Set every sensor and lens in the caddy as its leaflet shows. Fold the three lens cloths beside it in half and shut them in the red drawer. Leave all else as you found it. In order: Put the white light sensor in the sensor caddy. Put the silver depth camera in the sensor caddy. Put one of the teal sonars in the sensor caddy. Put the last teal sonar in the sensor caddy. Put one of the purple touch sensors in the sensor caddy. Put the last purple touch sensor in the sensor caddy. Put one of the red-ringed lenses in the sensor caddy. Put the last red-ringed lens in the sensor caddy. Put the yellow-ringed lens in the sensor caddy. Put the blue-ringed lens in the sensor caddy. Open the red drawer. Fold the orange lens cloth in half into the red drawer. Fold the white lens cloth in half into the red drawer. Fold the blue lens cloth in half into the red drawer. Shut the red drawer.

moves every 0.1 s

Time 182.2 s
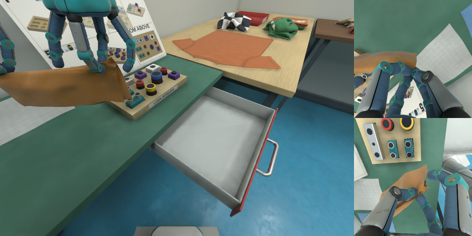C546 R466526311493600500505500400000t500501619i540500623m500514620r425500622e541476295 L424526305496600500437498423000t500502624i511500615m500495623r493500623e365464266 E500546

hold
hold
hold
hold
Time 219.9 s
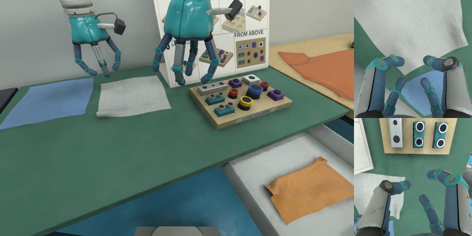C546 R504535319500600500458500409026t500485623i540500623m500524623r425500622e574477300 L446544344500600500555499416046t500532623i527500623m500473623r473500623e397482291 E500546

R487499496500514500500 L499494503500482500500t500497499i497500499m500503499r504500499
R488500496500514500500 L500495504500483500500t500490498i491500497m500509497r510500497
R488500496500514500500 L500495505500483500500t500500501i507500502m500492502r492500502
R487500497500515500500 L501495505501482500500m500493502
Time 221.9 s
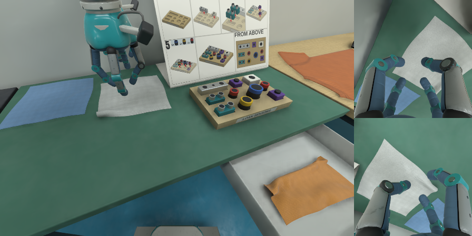C546 R470539320500600500402500482026t500485623i540500623m500524623r425500622e537480292 L456539357500600500598500518042t500528623i527500623m500473623r473500623e416481297 E500546

hold
hold
Rt500490500m500504500r493500497
Rt500488500r486500492
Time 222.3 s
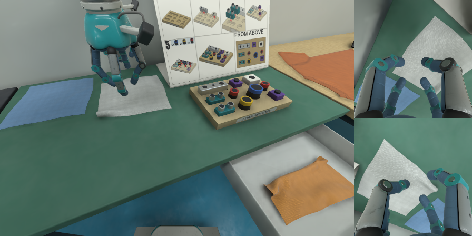C546 R470539320500600500402500482032t500480623i540500623m500526623r421500620e537480292 L456539357500600500598500518042t500528623i527500623m500473623r473500623e415481297 E500546

Rt500489500r487500492 L500498499
Rt500494500r489500493
Rr491500494
hold
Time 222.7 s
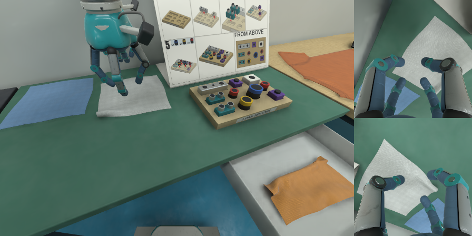C546 R470539320500600500402500482043t500472623i540500623m500528623r407500611e537480292 L456539357500600500598500518042t500528623i527500623m500473623r473500623e415481297 E500546

hold
Rr497500497
Rr497500497
Rr497500497
Rr496500496
hold
Li510500500m500499500r490500500
Lr486500502
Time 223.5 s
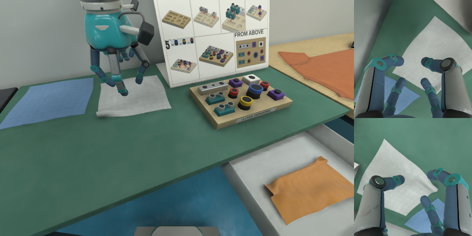C546 R470539320500600500402500482043t500472623i540500623m500528623r404500608e537480293 L456539357500600500598500518042t500528623i532500623m500472623r468500623e415481297 E500546

Li510500500r486500502
Lr486500501
Lr485500500
Lr485500499
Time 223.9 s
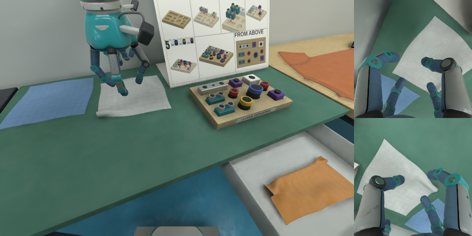C546 R470539320500600500402500482043t500472623i540500623m500528623r403500608e537480293 L456539357500600500598500518043t500528623i539500623m500472623r453500625e415481297 E500546

Lr485500498
Lr485500497
Lr485500496
Lr486500496
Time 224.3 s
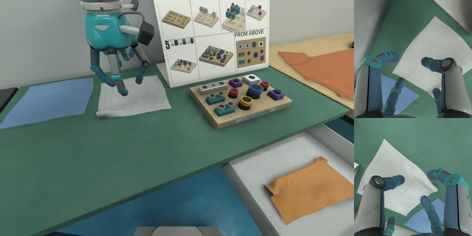C546 R470539320500600500402500482043t500472623i540500623m500528623r403500608e537480293 L456539357500600500598500518043t500528623i539500623m500472623r433500622e415481297 E500546

Lr486500495
Lr488500495
Lr490500495
R500499499 L500499499r492500497
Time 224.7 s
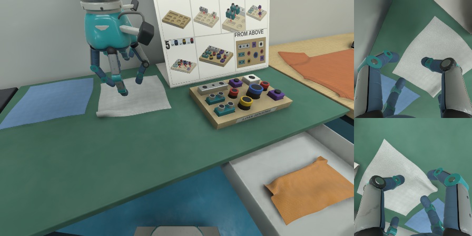C546 R470539320500600500402500482043t500472623i540500623m500528623r403500608e537480293 L456539357500600500598500518043t500528623i539500623m500472623r419500616e415481297 E500546

R499504500e498511498 L500504499e500504500
R499512500e498527496 L500513499r495500498e499509502
R500520499e498538496 L500520499r495500497e498514502
R500523500e498539495 L500523499r495500497e498516503
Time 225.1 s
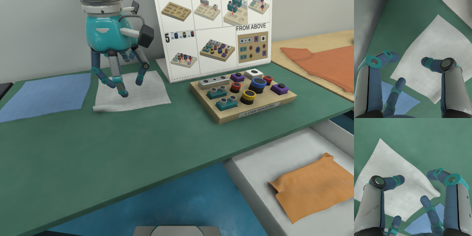C546 R470541320500600499402500482043t500472623i540500623m500528623r403500608e537484291 L456541357500600500598500518043t500528623i539500623m500472623r412500613e415478298 E500546

R500521499e498535496 L500521499r495500497e499515503
R500517499e498531497 L499517499e498514503
R500510499e498526498 L500509499r497500498e497510503
R500502500501500500500e498515498 Lr497500498e498503502
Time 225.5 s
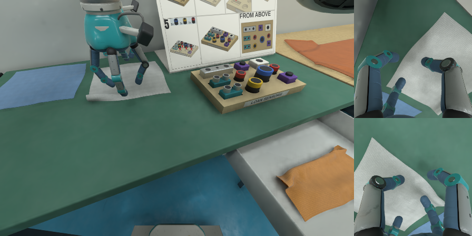C546 R470540320500600499402500482043t500472623i540500623m500528623r403500608e536490289 L456540357500600500598500518043t500528623i539500623m500472623r408500611e414477299 E500546

hold
hold
hold
hold
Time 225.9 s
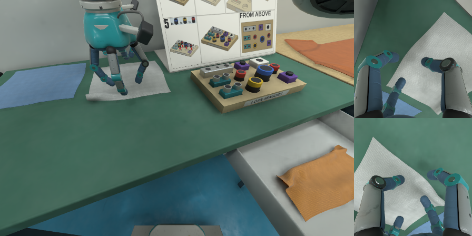C546 R470539320500600500402500482043t500472623i540500623m500528623r403500608e536491289 L456539357500600500598500518043t500528623i539500623m500472623r406500610e414476299 E500546

R500500499 L500500500
R500500499 L500501499
R500502499 L500503499
R500505499 L500504500
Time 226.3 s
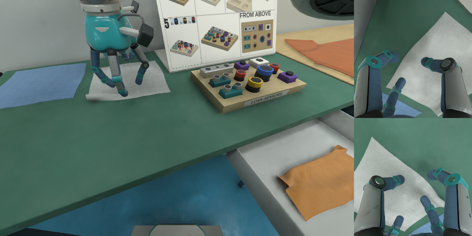C546 R470540320500600500402500482043t500472623i540500623m500528623r403500608e536491289 L456541357500600500598500518043t500528623i539500623m500472623r406500610e414477299 E500546

R500506499 L501506500
R500507499 L501507500
R500507498e500499502 L501508500
R500507498e500497503 L500507500
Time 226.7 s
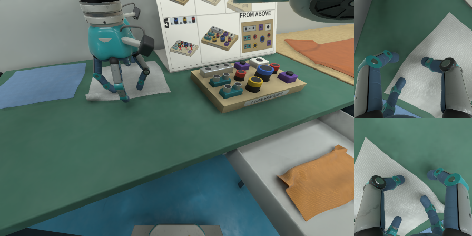C546 R470544320500600500402500482043t500472623i540500623m500528623r403500608e536492289 L456544358500600500598500518043t500528623i539500623m500472623r406500610e415478299 E500546

R500506500 L500506499
R500505500 L500505499
R500503499 L500503499
R500502499 L500501499
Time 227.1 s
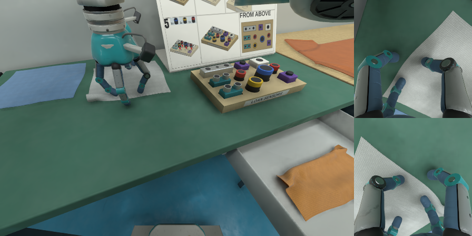C546 R470546320500600500402500482043t500472623i540500623m500528623r403500608e536492289 L456546358500600500598500518042t500528623i539500623m500472623r406500610e416480299 E500546

hold
hold
Rt500510500i500500501m500493501
hold
Rm500493500
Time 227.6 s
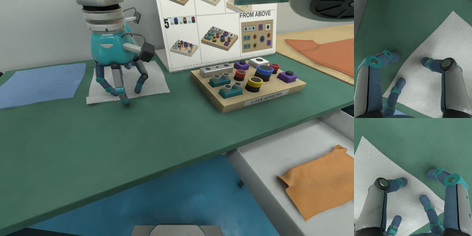C546 R470546320500600500402500482033t500480623i540500624m500526624r403500608e536492289 L456546358500600500598500518043t500528623i539500623m500472623r406500610e416480299 E500546

Rm500492499
Ri499500500
Ri499500499
hold
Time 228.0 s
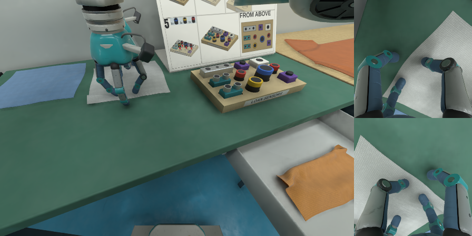C546 R470546320499600500402499482028t500482623i539500623m500523624r403500608e536492289 L456546358500600500598500518043t500528623i539500623m500472623r406500610e416480299 E500546

hold
Ri501500500
hold
hold
